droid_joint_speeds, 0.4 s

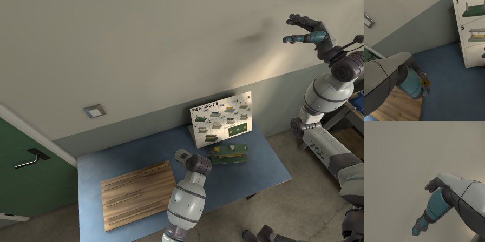R joints 65 39 15 128 23 -91 100, 622 -470 742, 93 36 0, 36 -93 6, 119, tips 21 -14 152, 30 130 154, 6 130 155. L joints 70 35 -63 111 30 -89 65, 702 58 136, 0 1 -100, -100 -4 -1, 13, tips 22 -35 153, 23 -80 154, 9 -56 78. Torso joints 529. Base. Camera 418 318 1156, 41 -37 -83, -71 -71 -3

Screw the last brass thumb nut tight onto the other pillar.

[0.00, 0.00, 0.00, 0.00, 0.00, 0.00, 0.00, 0.00, 0.000, 0.000, 0.000, 0.000, 0.000, 0.000, 0.000, 0.000, 0.000, 0.08, -0.22, -0.11, 0.14, 0.09, -0.01, -0.19, 1.00, 0.000, 0.000, 0.000, 0.000, 0.000, 0.000, 0.000, 0.000, 0.000, -0.001, 0.000, 0.000, 0.000]
